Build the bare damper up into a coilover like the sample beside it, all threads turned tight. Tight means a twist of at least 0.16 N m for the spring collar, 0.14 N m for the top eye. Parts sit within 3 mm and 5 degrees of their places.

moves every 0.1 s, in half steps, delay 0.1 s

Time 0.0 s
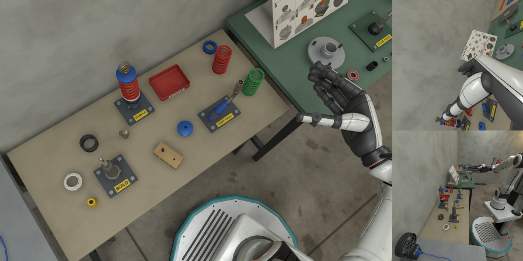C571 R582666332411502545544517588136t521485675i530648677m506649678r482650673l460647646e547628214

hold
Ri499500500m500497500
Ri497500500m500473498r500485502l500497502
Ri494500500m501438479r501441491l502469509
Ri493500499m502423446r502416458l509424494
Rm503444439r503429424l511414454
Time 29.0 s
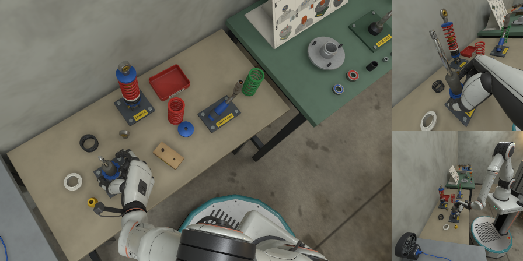C571 R450750304438568539553500585043t520521677i521609678m509562605r486558593l470555584e512612242

R536496431t501502500
R571500468t500499500
R568498523i500485499
R525500563i500495500
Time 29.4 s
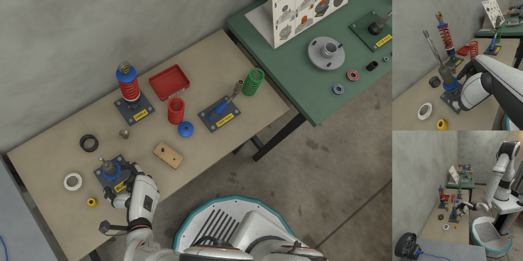C571 R458750295438568540554500584040t522525677i521610678m509562605r486558593l470555584e512611236

R463500568i500499500
R431498531i500502500
R432500479t502511500
R478500438t501508499
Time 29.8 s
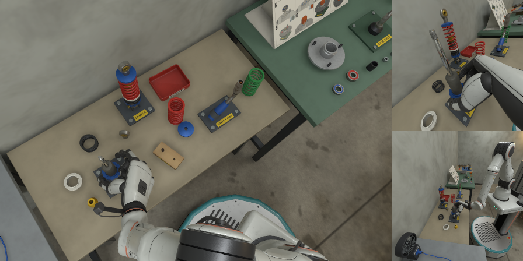C571 R450750304438568539553500585042t521521677i521608678m509562605r486558593l470555584e511613242

R536496431t500502500
R572500465t500499500i500492500
R569498521i500485500
R525500563t500499500i501494500
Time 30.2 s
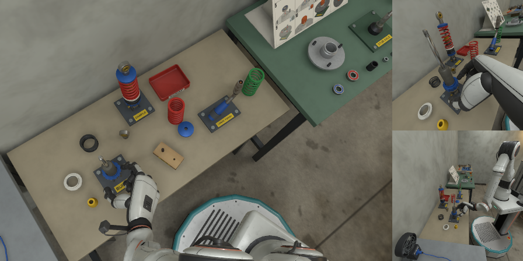C571 R458750295438568540554500584040t521524677i521610678m509562605r486558593l470555584e512611236

R465500571i500499500
R431498531i500502500
R433500476t504513500
R477498436t503510500
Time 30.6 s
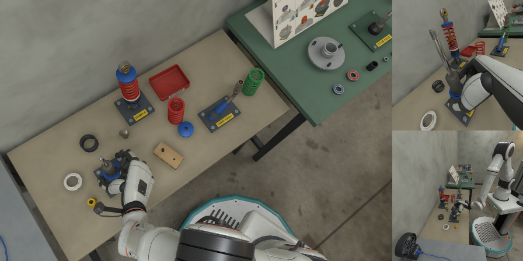C571 R450750304438568539553500585043t520521677i521608678m509562605r486558593l470555584e511613242

R536496431t501502500
R573500467
R568498523t499498500i500485499
R525500563i500495500
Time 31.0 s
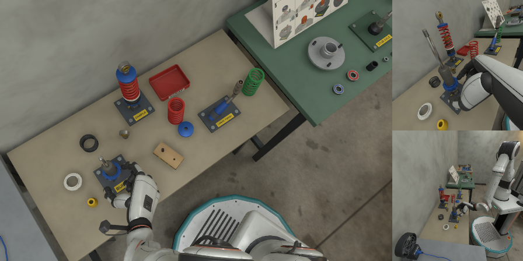C571 R458750295438568540554500584040t522525677i521610678m509562605r486558593l470555584e511612236

R463500568i500499500
R431498531i500502500
R435500475t504512500
R479498435t502509500
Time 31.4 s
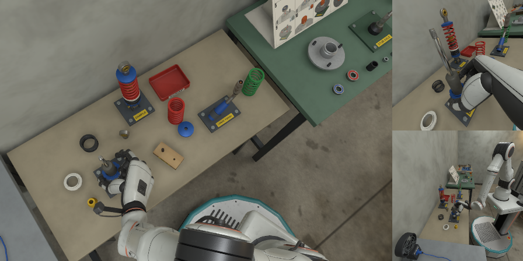C571 R450750304438568539553500585043t520521677i521609678m509562605r486558593l470555584e511613242

R535496429t500502500
R573500467t500499500i500492500
R570500523i500485500
R525500563t500499500
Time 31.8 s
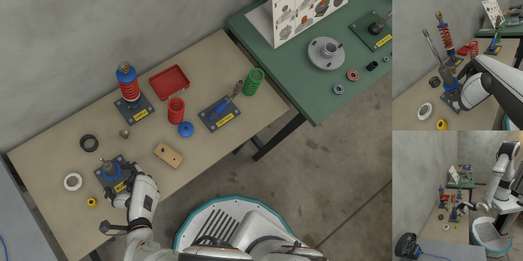C571 R458750295438568540554500584040t521524677i521610678m509562605r486558593l470555584e511612236

R463500568i500499500
R430498529i500501500
R433500476t504512500i500502500
R478500438t503510500
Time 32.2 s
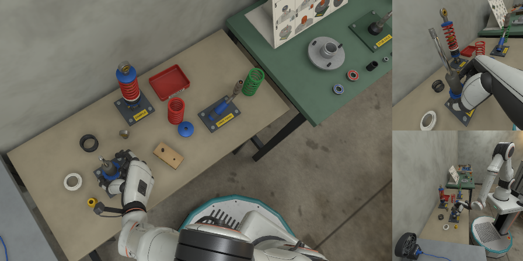C571 R450751304438568539553500585042t520521677i521608678m509562605r486558593l470555584e511613242

R536496431t500502500
R573500467t499500500i500492500
R569498521t499498500i500486499
R525500563
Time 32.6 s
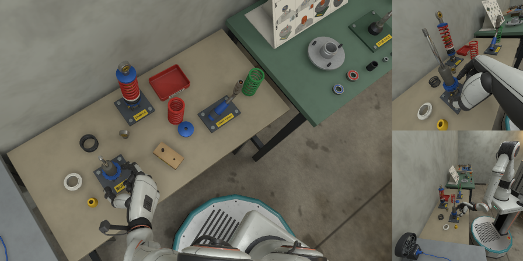C571 R458750295438568540554500584040t521525677i521610678m509562605r486558593l470555584e511612236

R463500568i500499500
R430498529i500502501
R433498476t505513500
R478498438t504510500i500501500
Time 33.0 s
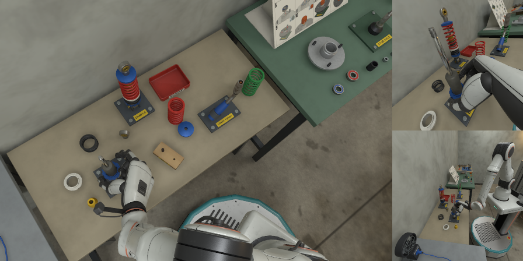C571 R450751304438568539553500585043t520521677i521609678m509562605r486558593l470555584e511613242

R535496429t501502500
R573500467t500499500i500492499
R568498523t499498500i500485499
R525502563
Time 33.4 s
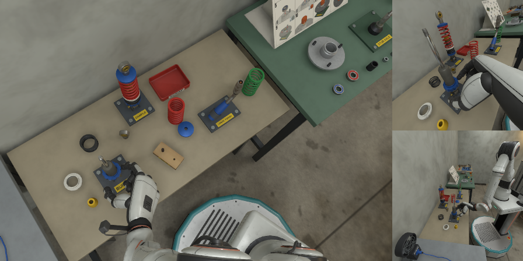C571 R458750295438568540554500584040t522525677i521610678m509562605r486558593l470555584e511612236

R464500569i500499500
R431498531i500502501
R434500478t503512499i500502500
R480498437t502508499
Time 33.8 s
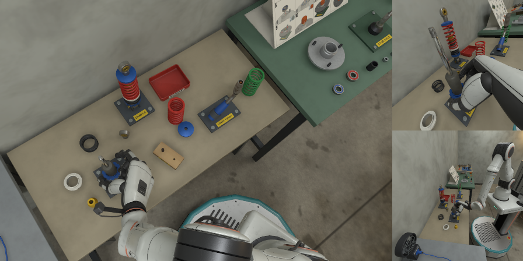C571 R450751304438568539553500585042t521521677i521609678m509562605r486558593l470555584e511613242

R535496429t501501500
R572500465t500499500
R566500522i500486500
R525502563
